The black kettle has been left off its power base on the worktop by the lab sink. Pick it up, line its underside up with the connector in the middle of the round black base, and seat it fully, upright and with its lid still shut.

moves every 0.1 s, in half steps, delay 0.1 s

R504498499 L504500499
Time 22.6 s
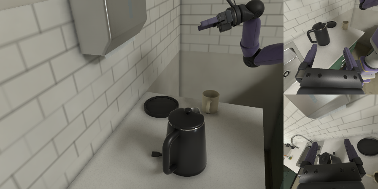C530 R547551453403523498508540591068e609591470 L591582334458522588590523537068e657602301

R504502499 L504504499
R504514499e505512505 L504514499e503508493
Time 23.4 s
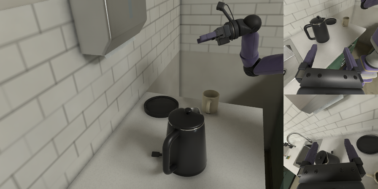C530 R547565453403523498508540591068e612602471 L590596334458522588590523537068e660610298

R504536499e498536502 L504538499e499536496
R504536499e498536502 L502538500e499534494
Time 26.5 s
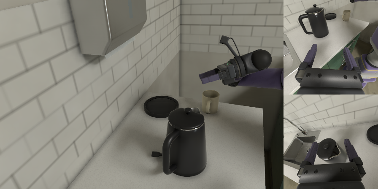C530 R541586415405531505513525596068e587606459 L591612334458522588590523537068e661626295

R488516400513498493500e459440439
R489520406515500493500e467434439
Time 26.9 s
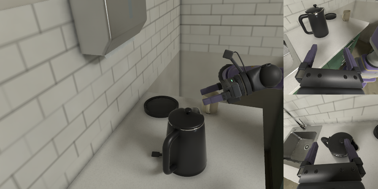C530 R538590393407535509515513598068e576596442 L591612333458522588590523537068e661626295

R482530410518500488500e485488407
R480536412518500488500e493498405
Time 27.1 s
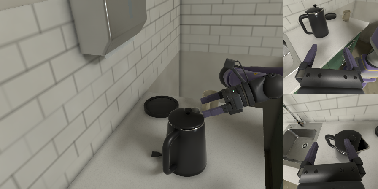C530 R535593383408538513517506598068e573592432 L591612333458522588590523537068e661626295

R479544417520500486500e501500406
R477550425524500485500e508506411
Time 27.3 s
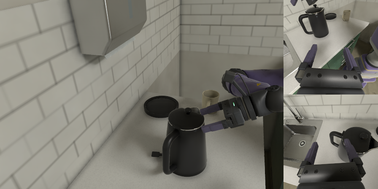C530 R532599370411542518518495598068e573591416 L591612333458522588590523537068e661626295

R476558440527502484500
R474568460529502482500
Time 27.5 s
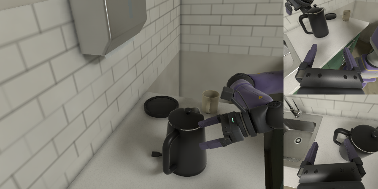C530 R530603364413544523518486597068e573591412 L591612333458522588590523537068e661626295

R473574487529502482500
R476572511525502483500
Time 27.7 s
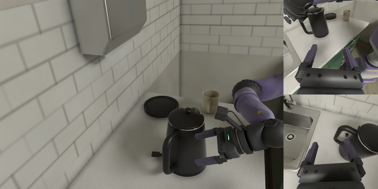C530 R526613360417547531518470594068e576594401 L591612333458522588590523537068e661626295

R480568531523502483500
R483558538520500486500
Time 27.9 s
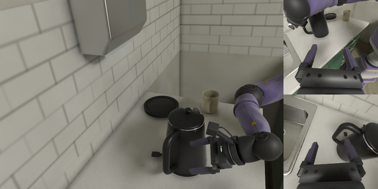C530 R524618362420548535517463591068e576596400 L591612333458522588590523537068e661626295

R490540531513500491500
R496522521505500495500
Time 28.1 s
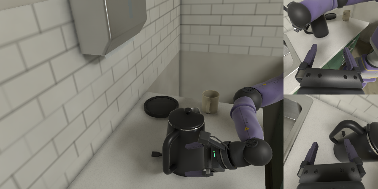C530 R522624366422549539516455588068e576598401 L591612333458522588590523537068e661626295

R500508512
hold
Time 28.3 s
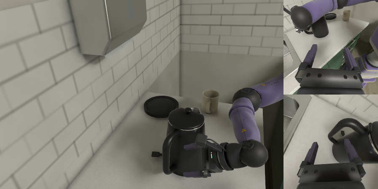C530 R521626367423549539515454587068e576599402 L591612333458522588590523537068e661626295

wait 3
R503498505
R506498507
